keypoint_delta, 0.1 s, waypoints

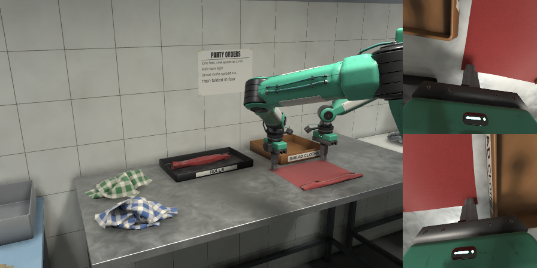R 557 547 1499, 0 100 0, -41 0 91, 0. L 306 546 1395, 1 100 0, 41 0 -91, 0. Base. Camera 567, -1 27 96, 100 3 0

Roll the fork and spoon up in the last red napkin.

R500502500503501496499501505 L501500499500501497496501505 B500499500
